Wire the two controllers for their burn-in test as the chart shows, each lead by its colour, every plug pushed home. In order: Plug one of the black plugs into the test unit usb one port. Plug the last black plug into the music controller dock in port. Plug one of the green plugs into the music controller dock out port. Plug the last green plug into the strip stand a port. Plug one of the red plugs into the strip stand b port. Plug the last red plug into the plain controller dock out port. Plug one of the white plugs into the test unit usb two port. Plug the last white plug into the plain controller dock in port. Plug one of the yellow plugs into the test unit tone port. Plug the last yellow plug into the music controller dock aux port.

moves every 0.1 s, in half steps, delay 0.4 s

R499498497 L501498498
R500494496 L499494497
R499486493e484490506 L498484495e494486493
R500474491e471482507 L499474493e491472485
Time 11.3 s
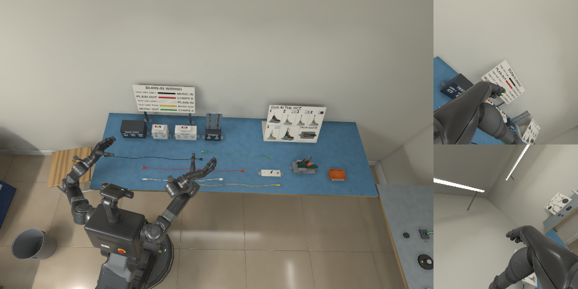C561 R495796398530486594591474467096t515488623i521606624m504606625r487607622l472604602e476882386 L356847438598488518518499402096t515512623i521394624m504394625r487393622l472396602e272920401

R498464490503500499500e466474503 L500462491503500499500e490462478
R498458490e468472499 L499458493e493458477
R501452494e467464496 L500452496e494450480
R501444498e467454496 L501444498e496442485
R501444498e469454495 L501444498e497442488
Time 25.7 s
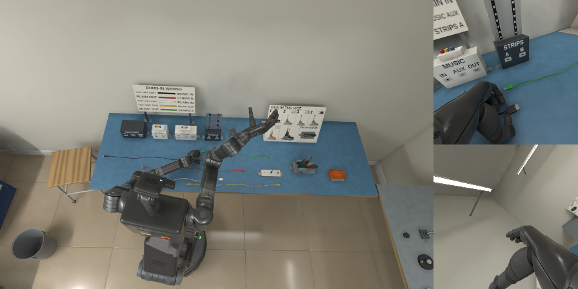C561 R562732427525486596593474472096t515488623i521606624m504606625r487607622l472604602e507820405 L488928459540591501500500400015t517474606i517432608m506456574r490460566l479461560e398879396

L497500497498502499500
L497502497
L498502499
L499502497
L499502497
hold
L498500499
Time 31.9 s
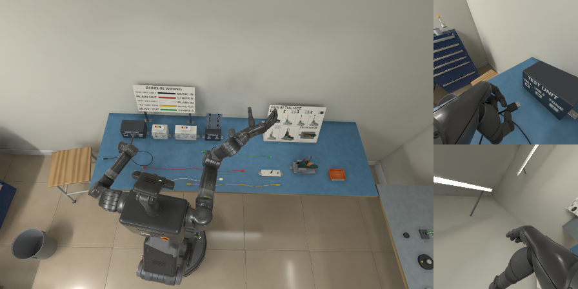C561 R561732427525486596592474472096t515488623i521606624m504606625r487607622l472604602e507820405 L360903469511590542597499478004t519467607i519442608m506455563r490457556l478458551e341876377

L506542555499482502500t500491495i501509495
L507520544499492502500t500490494i502510494
L507504525
L504498506t500489494i502511494
Lt500492496i502508496
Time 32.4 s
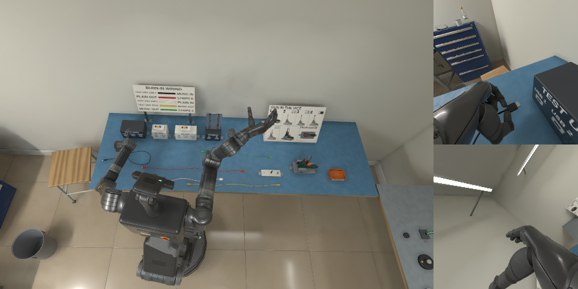C561 R561732427525486596592474472096t515488623i521606624m504606625r487607622l472604602e507820405 L346917480501591541600499500004t519467607i518442608m506455563r490457556l478458551e348877384

Lt500495497i501506497
hold
hold
L503498499
L503498499
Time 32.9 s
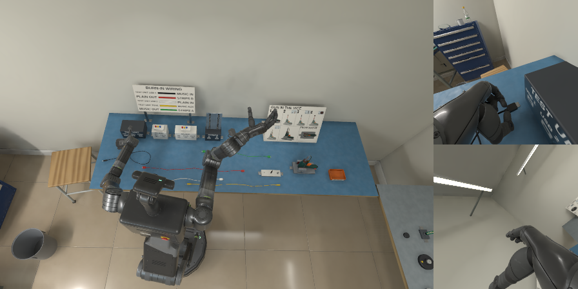C561 R561732427525486596592474472096t515488623i521606624m504606625r487607622l472604602e507820405 L347920486499591541600500504004t518467607i518442608m506455563r490457556l478458551e354876390

hold
hold
L501494512506504501500
L500492526513508501500
L500492526511508500500
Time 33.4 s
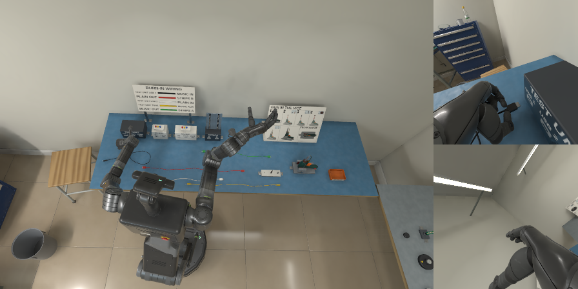C561 R561732427525486596592474472096t515488623i521606624m504606625r487607622l472604602e507820405 L347920486499591541600500504004t518467607i518442608m506455563r490457556l478458551e354876390

L500494520
L501496513
L501496507
L500496504
L500496504
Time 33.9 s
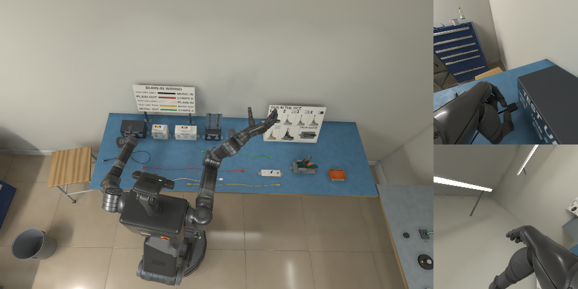C561 R561732427525486596592474472096t515488623i521606624m504606625r487607622l472604602e507820405 L347920491500589546600500500004t518467607i518442608m506455563r490457556l478458551e354876391

Lt500494497
Lt500493496i501507496
Lt501492496i502508496
Lt501491495i502509495
Lt501490495i502510495
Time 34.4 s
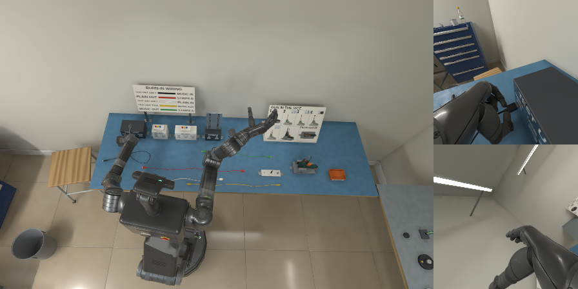C561 R561732427525486596592474472096t515488623i521606624m504606625r487607622l472604602e507820405 L347920492500589546600500500004t518467607i518442608m506455563r490457556l478458551e356875393

Lt502485492i503514492l501500501
Lt503479488i504520487
Lt503479487i505520486
hold
L501496503500502500500t503478486
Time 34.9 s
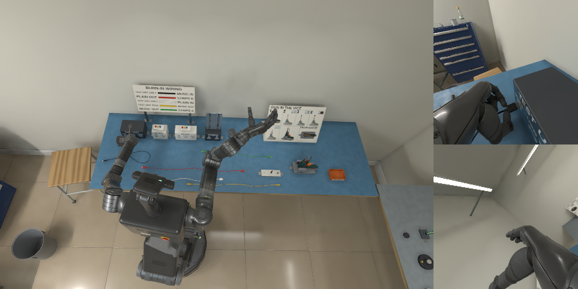C561 R561732427525486596592474472096t515488623i521606624m504606625r487607622l472604602e507820405 L347920493500589546600500500004t518467607i519442608m506455563r490457556l478458551e356875393

L500496504
hold
L501494507502502501500
L500496509
hold
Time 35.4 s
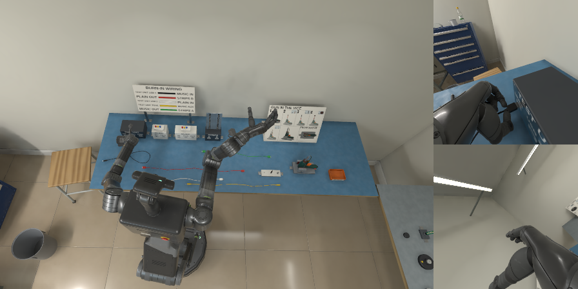C561 R561732427525486596592474472096t515488623i521606624m504606625r487607622l472604602e507820405 L347920493500589546600500499003t517467607i518442609m506455563r490457556l478458551e356875393

hold
L503496508
L501496512503502499500
L502496514504502500500
L502496514504500500500
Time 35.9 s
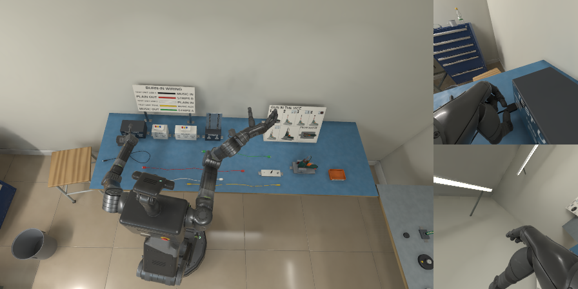C561 R561732427525486596592474472096t515488623i521606624m504606625r487607622l472604602e507820405 L347920493501589546600500498003t517467607i518442609m506455563r490457556l478458551e356875393

L504496517504500500500
L505496519
L505498513503502499500
hold
hold
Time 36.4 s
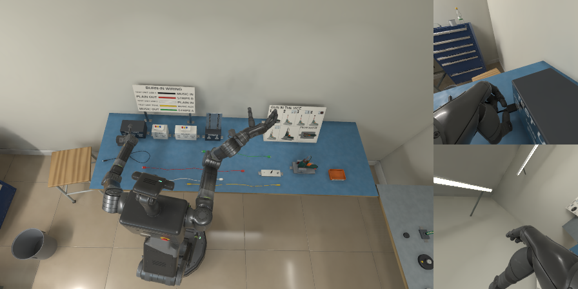C561 R561732426525486596592474472096t515488623i521606624m504606625r487607622l472604602e507820405 L346920494500588548600500498003t515466607i518441609m506455563r490457556l478458551e356875393

hold
L504496506t504481488i504520486l500500499
L502496501t504483490i504518488r500500499
L501496498500504500500t503485491i503516490
L501496494t503486492i503515491
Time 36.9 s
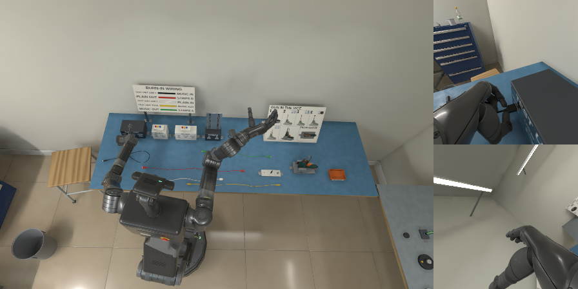C561 R561732426525486596592474472096t515488623i521606624m504606625r487607622l472604602e507820405 L346920495501587549600500498003t515466607i518441609m506455563r490457556l478458551e356875393

L501496494t502487493i502514492
Lt501489494i501511493
Lt500494497i500508496m500500499
Lt500492496i498509495
Lt501491495i502509495
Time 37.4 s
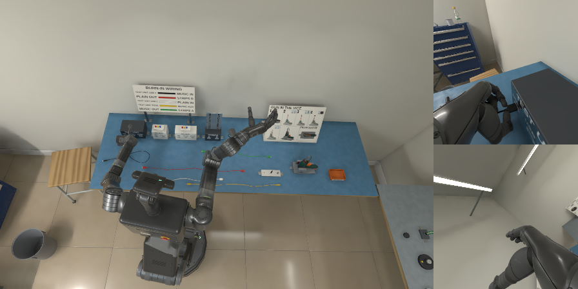C561 R561732427525486596592474472096t515488623i521606624m504606625r487607622l472604602e507820405 L347920494502587549600500496003t517467607i519442609m506455563r490457556l478458550e355875392

Lt501493496i501507496
Lt501495497i501505497
Lt500498499i500502499
Lt500501500i500499500
Lt500502500
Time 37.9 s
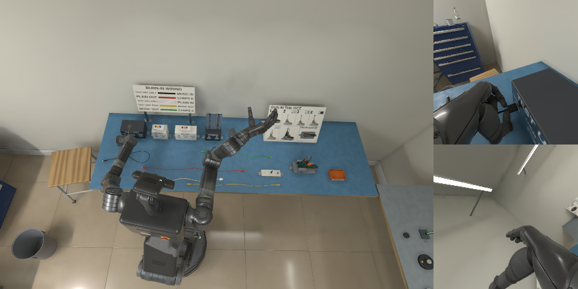C561 R561732427525486596592474472096t515488623i521606624m504606625r487607622l472604602e507820405 L346920494502587549600500496003t517467607i518442609m506455562r490457556l478458550e355875392

Lt500503500i500498500
Lt500505500i499493500m500501504r500502502l501501502
Lt500506500i499491499m500502507r500501504l500501503
Lt500503500i499493499m500501509r500503505l501502506
Lr500501506l500501503
Lm500499505l501502503
Lr500500504l501501503
Lm500500502r500500502l501501503
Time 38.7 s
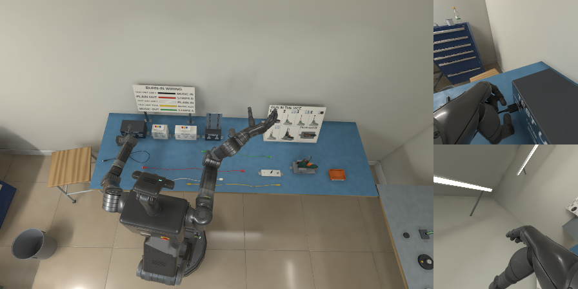C561 R561732427525486596592474472096t515488623i521606624m504606625r487607622l472604602e507820405 L346920494502587549600500496011t517472607i517436609m506456566r490459558l478459552e354875392

Lr500500502
L501496498l500500502
L500492496r500500501e491494500
L500468485
L499442471502502501500
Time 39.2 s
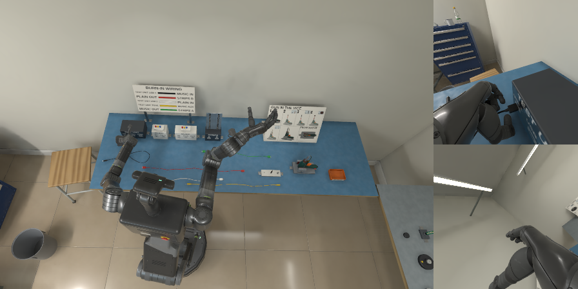C561 R561732427525486596592474472096t515488623i521606624m504606625r487607622l472604602e507820405 L346920494502587549600500496014t517473607i517433608m506456573r490460564l479461557e354875392

L497426453505512498500
L491424437508522497500
L480426432512530497500
L468428434514536498500e396460408
L457430439515536496500e394440408
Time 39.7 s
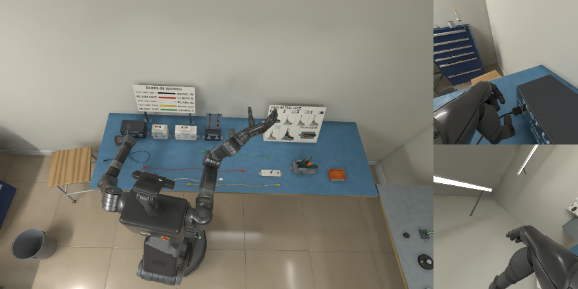C561 R561732427525486596592474472096t515488623i521606624m504606625r487607622l472604602e507820405 L346914491502587549600500495014t517473607i517432608m506457574r490460566l479461560e351875389

L452432444513536495500
L458442456511532496500
L466450463510526498500
L481468479507514499500
L494486493503506499500
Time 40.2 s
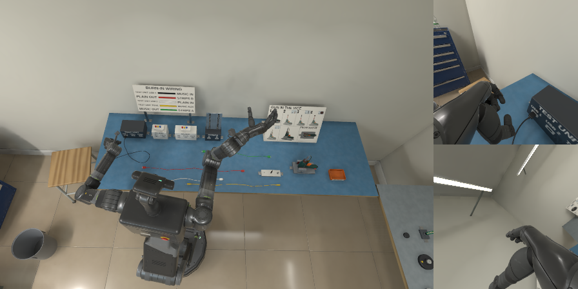C561 R561732427525486596592474472096t515488623i521606624m504606625r487607622l472604602e507820405 L340895475518581556595500470014t517473607i517432608m506457574r490460566l479461560e327868368

hold
hold
hold
hold
L502498496
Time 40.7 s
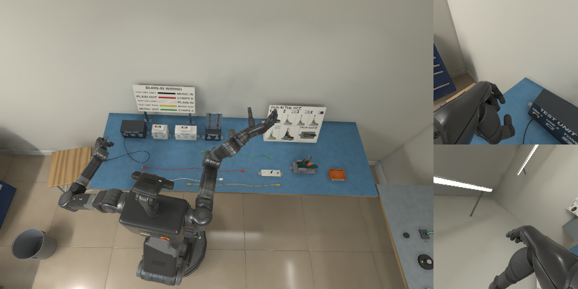C561 R561732427525486596592474472096t515488623i521606624m504606625r487607622l472604602e507820405 L334885468530577557588500453014t517473607i517432608m506457574r490460566l479461560e315855355

L502498496
hold
L501498498
hold
hold
Rm500499500
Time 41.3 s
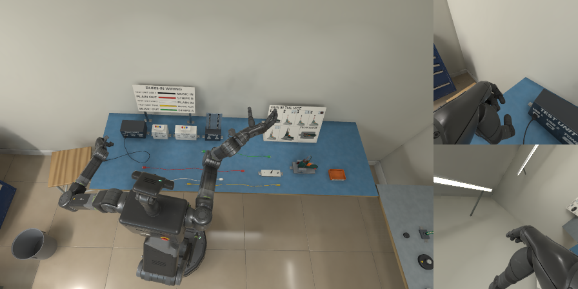C561 R561732427525486596592474472096t515488623i521606624m504606625r487607622l472604602e507820405 L334885468530577557588500453014t517473607i517432608m506457574r490460566l479461560e315855354

Ri498500500m500488501r500494501l500499500
Ri496500500m500457488r500467498l502482507
Ri495500500m502442464r502438474l505451500
Rm502456455r502445453l507438474
Ri498500500m502480465r503469452l505456455
Rl503484459
Rm500498493r500499491
Rm500500496r500500498
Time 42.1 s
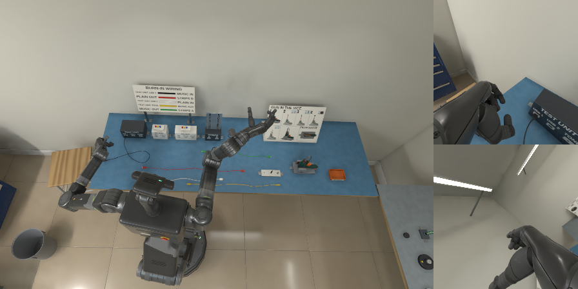C561 R561732427525486596592474472081t515488623i517606624m504563613r487570618l474583609e507820405 L334885468530577557588500453014t517473607i517432608m506457574r490460566l479461560e315855354

R497510503498498499500t500505501i500495501r500501496l500500497e510514498
R480534515493492497500t500510501i500490501e520540494
R464558528489486495500t500512501i500489501e537566486
R453574536485480494500t500511500i500487496e552580477
R448582538484478493500t500511494i500487488e560582467
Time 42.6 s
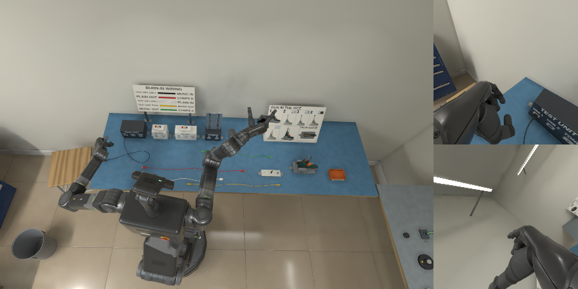C561 R561732427525486596592474472072t515488623i516605624m506543576r490539570l479539561e507820405 L334885468530577557588500453014t517473607i517432608m506457574r490460566l479461560e315855354

R445586541483478495500t500512487i501486483e563578460
R445584541483478495500t501511484i501490487e564570454
R445584541483478495500t501509488i501490494e550564456
R445584541484478493500t501511493i501490498e530558461
R445586541482478492500t500510497i500495499e511558465
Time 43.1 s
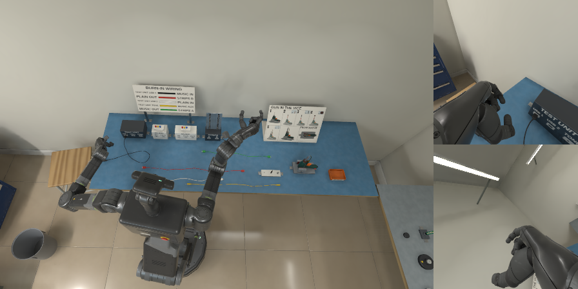C561 R550747434513495599594468486045t515504624i516586621m506544575r490540567l478539559e518836401 L334886468530577557588500453014t517473607i517432608m506457574r490460566l479461560e315855354

R446584539482478492500t501510499i501495500e496554470
R445584537484478493500t500500499i500499500m500500499e489554471
R443586536483478495500t500502498i501492497m500500497r500500497l501501499
R442586532483478495500t500497500i500498500m501500500r500500499l501500500
R441586529484478493500t500502501i500499501m500500501
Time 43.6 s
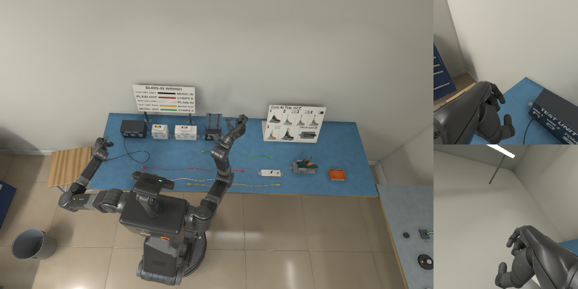C561 R536768445496508600592463507022t517520607i517570608m506544575r490540567l478539559e528853390 L334886468530577557588500453014t517473607i517432608m506457574r490460566l479461560e315855354

R442586527484478493500i500501501l500500501
R440586526484478493500t500508498i501492497m500500498r500500499l500501499e491540466
R441586524484480493500t501501500i499500500m500500501r500500501l500500501e493536466
R440588522483480495500t501503499i500498500m501500500r501500500l501500500e493534466
R440588517483478495500t500499501i499504502m500500501r500500501l500500501
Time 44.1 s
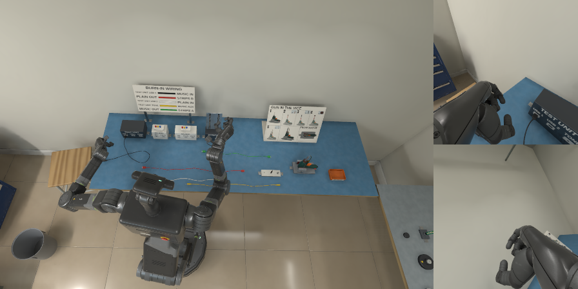C561 R518793455477525594586460532015t517524606i518565607m506544574r490540565l479539559e523867383 L333885468530577557588500453014t517473607i517432608m506457574r490460566l479461560e315855354

R439588515484478493500
R440588513484478493500e507520470
R436588511484478493500e508516473
R439586510484480493500e500516476
R438588508483480495500e492518479
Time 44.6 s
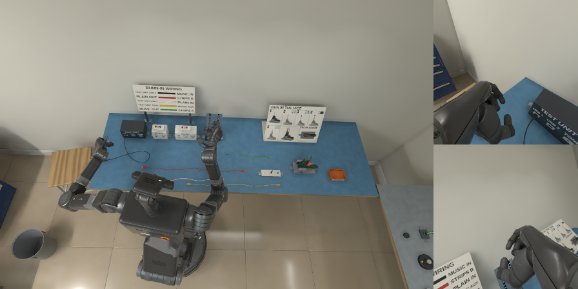C561 R501817460462540583575461553009t518529606i518563607m507544574r490540566l479539559e521877374 L334885468530577557588500453014t517473607i517432608m506457574r490460566l479461560e315855354

R437586505483480495500e495514482
R436588502484478493500e504508486
R437588503484478493500e502506490
R437590503484478493500e494508493
R437588505483480495500e486506498
